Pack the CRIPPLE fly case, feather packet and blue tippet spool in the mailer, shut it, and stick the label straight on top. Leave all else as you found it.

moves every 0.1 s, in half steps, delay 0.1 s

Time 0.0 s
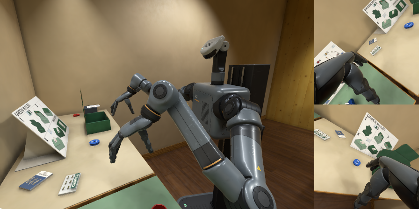C515 R447568459500600500401500484096t517487622i529606624m506607625r482607621e509562535 L480568355500600499599500516096t517513622i529394623m506393625r482393621e558583323

hold
R500496500 L500496500
R500486500e500486500 L500486500e500486500
R500472500e500470500 L500472500e502470499
R500458500e500458500 L502458499e500460500
R502448499e498456499 L502450501e494456500
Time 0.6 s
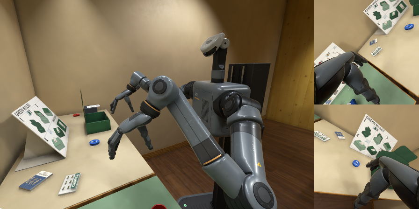C515 R447561459500600500401500484096t517487622i529606624m506607625r482607621e509557535 L480561355500600499599500516096t517513622i529394623m506393625r482393621e558578323

R500450500e498456499 L501450502e494456500
R500454500e499456498 L500452500e496456499
R501458502e500458500 L500456500e500458500
R502458499e500458500 L500458500e502458499
R502460499e500460500 L500460500e502460499
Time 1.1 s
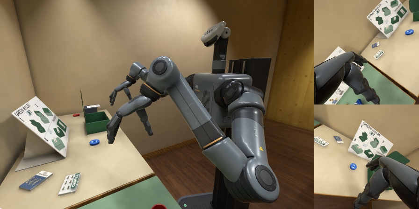C515 R447548459500600500401500484096t517487622i529606624m506607625r482607621e508545535 L480548355500600499599500516096t517513622i529394623m506393625r482393621e557566323

R500460500e500460500 L500462500e502460499
R500462500e501460502 L500462500e502460499
R500462500e501462502 L500462500e500462500
R500462500e500462500 L500462500e500462500
R500462500e500464500 L500462500e501462502
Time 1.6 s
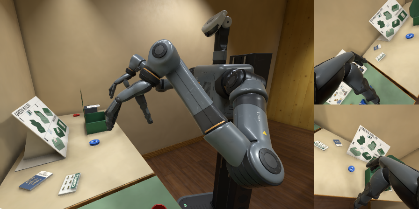C515 R447538459500600500401500484096t517487622i529606624m506607625r482607621e508535535 L480538355500600499599500516096t517513622i529394623m506393625r482393621e557555323

R500466500e502462501 L500466500e504462501
R501476502e505468503 L500474500e509468501
R501488502e506484505
hold
hold
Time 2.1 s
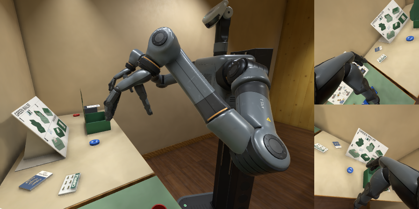C515 R448534459500600500401500484096t517487622i529606623m506607625r482607621e509528535 L480534355500600499599500516096t517513622i529394623m506393625r482393621e558549323

hold
hold
hold
B500500495
B500500486
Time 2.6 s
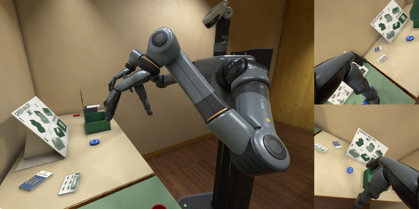C515 R448534460500600500401500484096t517487622i529606623m506607625r482607621e509528536 L480534355500600499599500516096t517513622i529394623m506393625r482393621e558549323

R500500500 B500500473
B500500461
R499500504 L499498504 B500500450
B500500443
R501500504 B500500436
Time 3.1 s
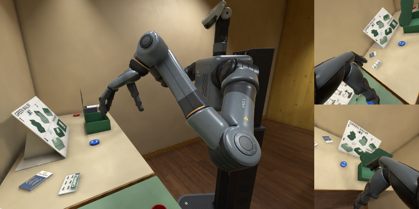C515 R453534484500600500400500502096t517487622i529606623m506607625r482607621e525528547 L467534376500600500600500498096t517513622i529394623m506393625r482393621e541549329

L501500502 B500500430
B500500424
B500500420
L501498502 B500500419
B500500419
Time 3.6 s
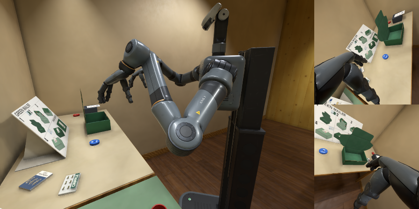C515 R470534517500600500404500527096t517487622i529606623m506607625r482607621e558528561 L455534409500600500596500473096t517513622i529394623m506393625r482393621e513549347

B500500421
R502498499 B500500426
B500500431
B500500437
B500500445
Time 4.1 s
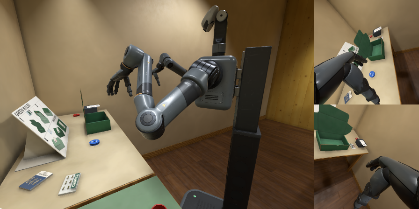C515 R496534547500600500414500552096t517487622i529606623m506607625r482607621e592528565 L453534446500600500586500448096t517513622i529394623m506393625r482393621e492549371

R499500498 B500500454
L499500498 B500500465
L499500496 B500500476
R497498497 B500500488
L499500496
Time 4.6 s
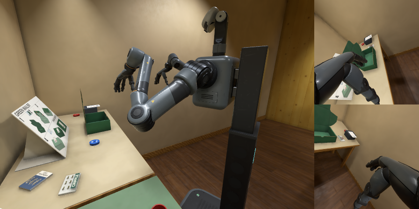C515 R509534557500600500421500561096t517487622i529606623m506607625r482607621e607528564 L455534463499600500579500438096t517513622i529394623m506393625r482393621e484549383

R497500497
hold
hold
hold
L479516473500496500500t500498501i500502501m500503500r500503500e514490456
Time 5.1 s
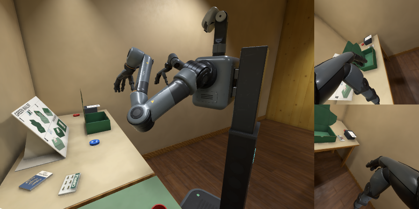C515 R509534557500600500421500561096t517487622i529606623m506607625r482607621e606528564 L454534462499600500579500439096t517513622i529394623m506393625r482393621e485549383

L456534444500494500500t500492502i499508501m500508500r501508500e533496431
L444544427500492500500t500495501i499506501m500500501r500505500
L441546424500490500500t500489503i500506502m500505501r501506500
L441548424500490500500t500497500i500502500m500502500r500502500
L442546428500492500500t500496500i500503500m500507499r500505500
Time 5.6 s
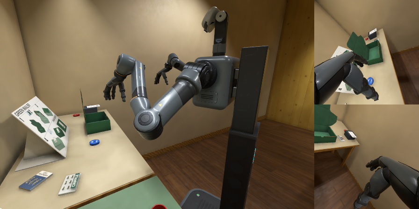C515 R509534557500600500421500561096t517487622i529606623m506607625r482607621e606528564 L440545445500600500583500444086t517503625i528401626m506400625r483402621e495551368

L442546426500492500500t500501499i500501499m500503499
L441546424498490501500i500497498m500504500
L441548424499490502500i500495498
L441548424501490502500i500496498
L442546426500490500500t500499499i501492498
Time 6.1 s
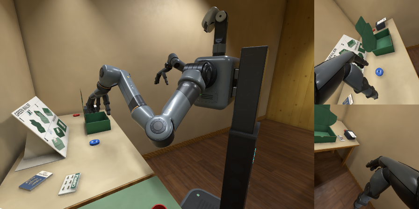C515 R509534557500600500421500561096t517487622i529606623m506607625r482607621e606528564 L422558423500600500588500452082t517504624i528406627m506405625r483405621e504554362

L442546426498490501500t500490502i500498500m500503500
L442548426498492501500t500499500i501494498m500500499
L442548426500492500500i500500499m500499500
L442548426501490502500t500503499
L439546424499490502500t500501499i500502499
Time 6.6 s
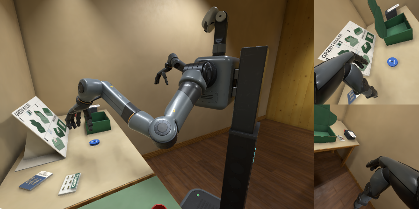C515 R509534557500600500421500561096t517487622i529606623m506607625r482607621e606528564 L407570405500600500591500459081t517501624i528403625m506405625r483405621e506554361

L442544426498492501500t500498500i501500500m500501500
L442546426500492500500t500485501i500507501m500505500
L442546426501490502500t500501500i500502500m500501500
L440546428499490502500m500499500
L440546426499490502500
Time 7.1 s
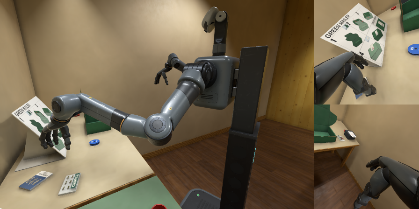C515 R509534557500600500421500561096t517487622i529606623m506607625r482607621e606528564 L391582385501600500594500466076t517498624i528406625m506406625r483405621e500552364

L440544428499492502500
L444542432498492501500
L453534441498492501500
L473520466
L490504488
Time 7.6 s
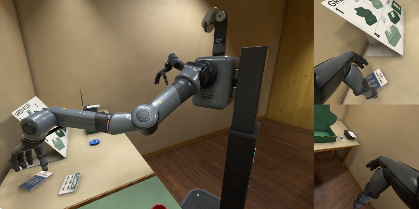C515 R508534557500600500421500561096t517487622i529606624m506607625r482607621e606528564 L378593369501600500596499473080t517501624i528405625m506405625r483405621e489545370

hold
hold
hold
hold
L499502502
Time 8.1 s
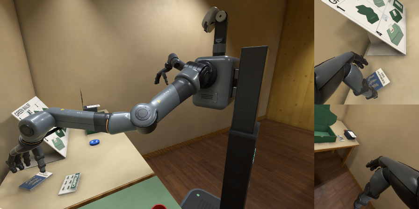C515 R509534557500600500421500561096t517487622i529606623m506607625r482607621e606528564 L377592369500600500596500473080t517501624i528405625m506405625r483405621e489545370

hold
hold
hold
L499528498
L499556496
L498562499
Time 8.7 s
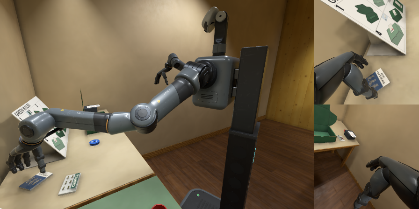C515 R509534557500600500421500561096t517487622i529606623m506607625r482607621e606528564 L377598369500600500596500473080t517501624i528405625m506405625r483405621e488546373

L498552501
L501538502
L502524499
L504522499
Lm500499501
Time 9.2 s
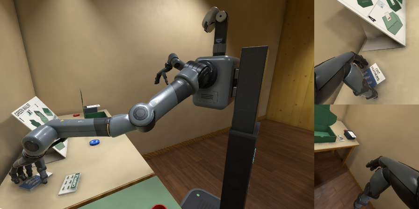C515 R509534557499600500421500561096t517487622i529606623m506607625r482607621e606528564 L377605369498600500596502473079t517501624i528405625m506405624r483405621e486546376

hold
hold
L506502498m500498501
L504482499
L499458498m500499501
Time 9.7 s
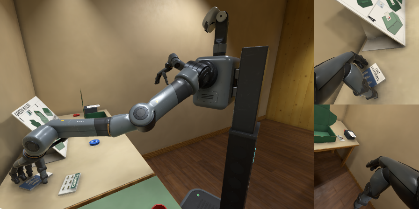C515 R509534557500600500421500561096t517487622i529606623m506607625r482607621e606529564 L377605369499600500596501473081t517502624i528405625m506404625r483405621e487547374

L498438499m500501500
L499442498
L499456498
L499478498
hold
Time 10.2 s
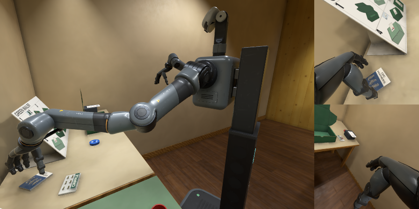C515 R509534557500600500421500561096t517487622i529606623m506607625r482607621e606528564 L377592368500600500596500473080t517502624i528405625m506405625r483405621e488544371

hold
hold
hold
hold
hold
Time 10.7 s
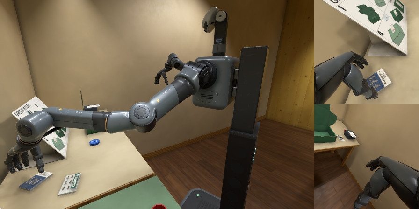C515 R509534557500600500421500561096t517487622i529606623m506607625r482607621e606528564 L377592368500600500596500473080t517502624i528405625m506405625r483405621e488544371

L502500499500498500500
L502498499
hold
hold
hold
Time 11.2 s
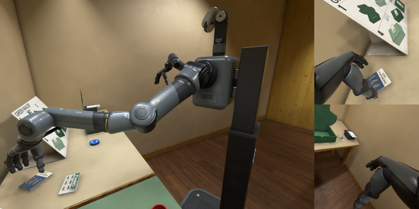C515 R509534557500600500421500561096t517487622i529606623m506607625r482607621e606528564 L377592368500600500596500474080t517502624i528405625m506405625r483405621e488544371

L502530499
L502558501
L502566501
L501554502
L502542501
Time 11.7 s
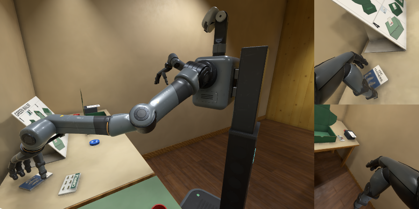C515 R509534557500600500421500561096t517487622i529606623m506607625r482607621e606528564 L377604368500600500596500474080t517502624i528405625m506405625r483405621e487546375

L502526499
L504522499
hold
hold
Lm500499501
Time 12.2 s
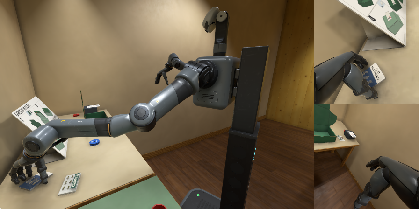C515 R509534557499600500421500561096t517487622i529606623m506607625r482607621e606528564 L377605369498600500596502474080t517502624i528405625m506406624r483405621e487547376

L504516499t500499500
L504502499m500498501
L503482497t500499500
L501456498
L498438501
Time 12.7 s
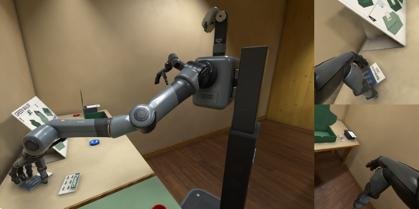C515 R508534557500600500421500561096t517487622i529606623m506607625r482607621e606528564 L377603368500600500596500474080t517501624i528405625m506404625r483405621e488547373

L500442500m500501500
L499458498
L498478499
hold
hold
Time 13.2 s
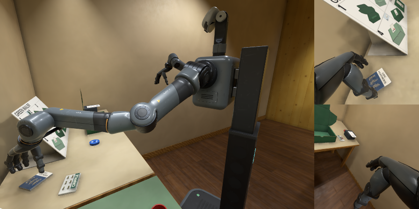C515 R509534557500600500421500561096t517487622i529606623m506607625r482607621e606528564 L377592368500600500596500474080t517501624i528405625m506405625r483405621e488544371

hold
L502526501
L503554503
L502564501500502500500
L500554500
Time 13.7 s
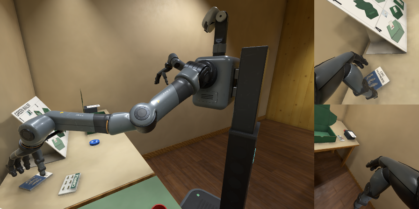C515 R509534557500600500421500561096t517487622i529606623m506607625r482607621e606528564 L377599369500600500596500473080t517501624i528405625m506405625r483405621e487546374

L501538502
L502524501
L504516501
hold
hold
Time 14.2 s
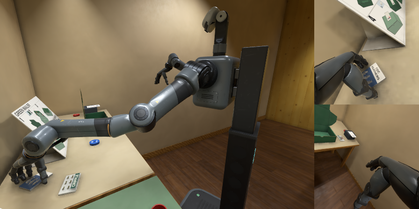C515 R509534557500600500421500561096t517487622i529606624m506607625r482607621e606528564 L377605369498600500596502473080t517501624i528405625m506405624r483405621e487547375

L502508499t500497500i500502500m500503501r500503500
L502502499t500495500i500504500m500506501r500505500
L502502499t500495500i500504500m500505500r500505500
Lt500495500i500504500m500505500r500505500
Lt500495500i500504500m500505500r500505500
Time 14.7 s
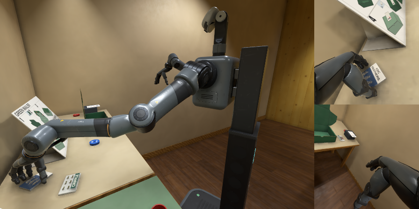C515 R509534557500600500421500561096t517487622i529606623m506607625r482607621e606528564 L377605369499600500596501473072t517497624i528409625m506408624r484410621e487547375

Lt500495500i500504500m500505500r500505500
Lt500495500i500504500m500505500r500505500
Lt500496500i500504500m500505500r500505500
Lt500496500i500504500m500505500r500505500
Lt500496500i500505500m500505500r500505500
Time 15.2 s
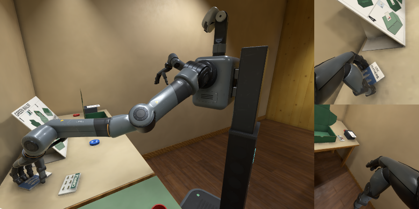C515 R509534557500600500421500561096t517487622i529606623m506607625r482607621e606528564 L377605369499600500596501473060t517490624i527414625m506414624r484417621e487546375

Lt500501500m500505500r500499500
Li500505500m500505500r500499500
Lt500498500i500501500m500499500r500501500
L502502499t500492500i500502500m500499500r500501500
L504482501t500488500i500503500m500501500r500501500
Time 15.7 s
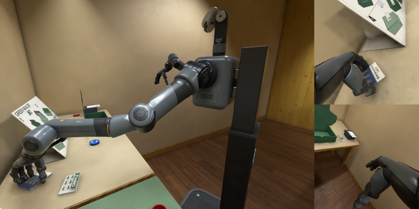C515 R509534557500600500421500561096t517487622i529606623m506607625r482607621e606528564 L377605369499600500596501473058t517491624i527417625m506417624r484419621e487547375

L505454503i500504500r500501500
L524440518500504500500i500505500m500504500r500502500
L553444538500510500500
L575454554502514499500t501491499
L579460561502514499500i500506500
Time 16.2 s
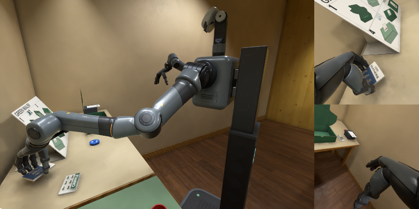C515 R509534557500600500421500561096t517487622i529606623m506607625r482607621e606528564 L385593374499600499595501468056t517489624i527416625m506417625r484419621e498552365

L579464561501516498500
L580466563501516498500
L582466563502516499500
L584466562502516499500
L582464563501516498500
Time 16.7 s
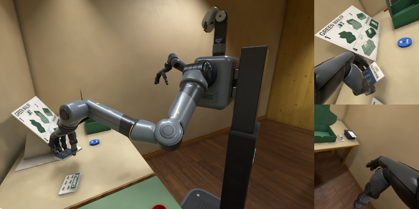C515 R509534557500600500421500561096t517487622i529606623m506607625r482607621e606528564 L407584390499600500589501455056t517489624i527417625m506417625r484419621e514557358

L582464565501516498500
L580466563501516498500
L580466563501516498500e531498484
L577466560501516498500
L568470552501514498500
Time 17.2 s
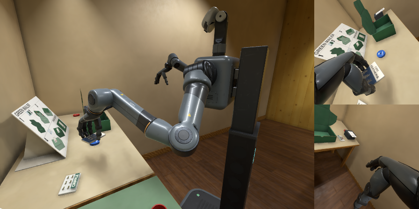C515 R509534557500600500421500561096t517487622i529606623m506607625r482607621e606528564 L429575407499600500582500443056t517489624i527417625m506417625r484419621e524557353

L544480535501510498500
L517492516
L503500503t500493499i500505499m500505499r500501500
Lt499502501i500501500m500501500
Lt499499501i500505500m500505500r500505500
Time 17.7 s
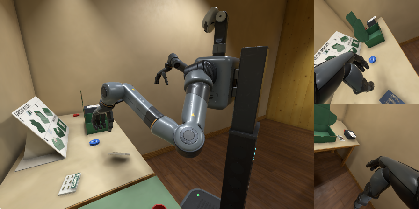C515 R509534557500600500421500561096t517487622i529606623m506607625r482607621e606528564 L437571412500600500579500438039t518478623i526424624m506422624r484420621e525557353

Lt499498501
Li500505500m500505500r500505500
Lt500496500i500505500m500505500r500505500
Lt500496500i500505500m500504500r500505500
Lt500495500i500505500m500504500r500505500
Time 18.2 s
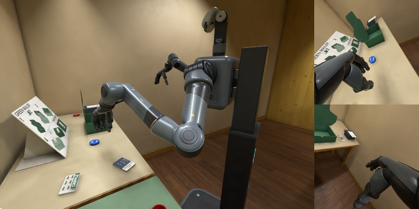C515 R509534557500600500421500561096t517487622i529606623m506607625r482607621e606528564 L437571412500600500579500438030t517476624i526430625m506429624r485428621e525558353

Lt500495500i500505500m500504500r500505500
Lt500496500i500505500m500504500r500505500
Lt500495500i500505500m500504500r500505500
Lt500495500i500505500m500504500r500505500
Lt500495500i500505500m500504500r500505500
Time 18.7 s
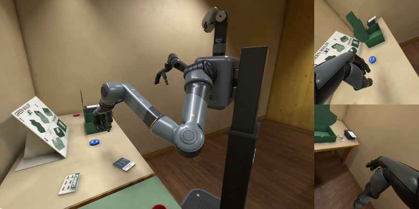C515 R509534557500600500421500561096t517487622i529606623m506607625r482607621e606528564 L437571412500600500579500438016t517469624i525438625m506435624r486435621e525558353

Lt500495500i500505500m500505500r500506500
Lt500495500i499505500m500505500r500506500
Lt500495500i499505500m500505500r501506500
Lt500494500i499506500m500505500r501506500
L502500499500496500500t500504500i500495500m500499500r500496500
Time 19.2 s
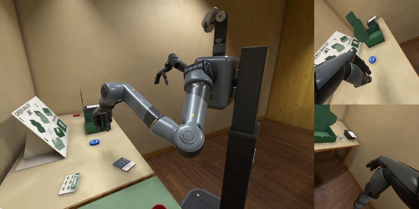C515 R509534557500600500421500561096t517487622i529606623m506607625r482607621e606528564 L437571412500600500579500438000t517461624i524446625m506443624r487445621e525558353

L508506493500486500500t500512499i501488499m500492500r499493499
L515510489500474500500t500517500i502483500m500487500r499487500
L521512485500466500500t500518500i502483500m500486500r499486500
L521514485500464500500t500518500i502482500m500485500r499484500
L521514485500464500500t500518500i502482500m500484501r498481500
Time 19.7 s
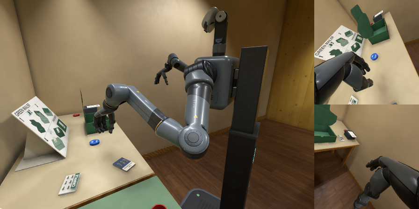C515 R509534557500600500421500561096t517487622i529606623m506607625r482607621e606528564 L440573410500600500590500456034t517479624i526427625m506429624r485430621e532560354

L520514483498462501500t500519500i502482500m500482501r499484501
L520516483498462501500t500514500i501487500m500484500r499484500
L521516485500462500500r499489499
L521514485499464498500
L520514483499464498500
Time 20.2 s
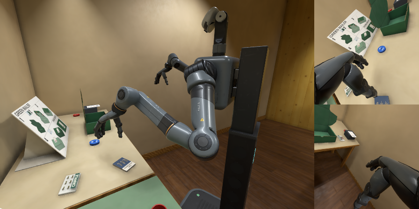C515 R509534557500600500421500561096t517487622i529606623m506607625r482607621e606528564 L445578405500600500599500489079t517501624i528406625m506406625r483406621e540564357

L520514483500464500500
L521516485500464500500
L519516486498462499500
L520516483498462499500
L520514483500464500500
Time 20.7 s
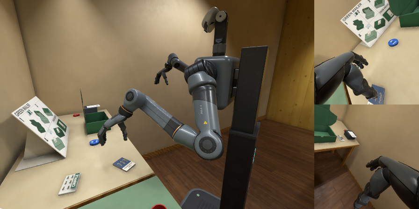C515 R509534557500600500421500561096t517487622i529606623m506607625r482607621e606528564 L451582400500600500596500528080t517501624i528405625m506405625r483405621e545568361

L521514485500464500500e510510514
L521516485499462498500e507510515
L518516484499464498500
L518514484499464498500
L521514485500464500500
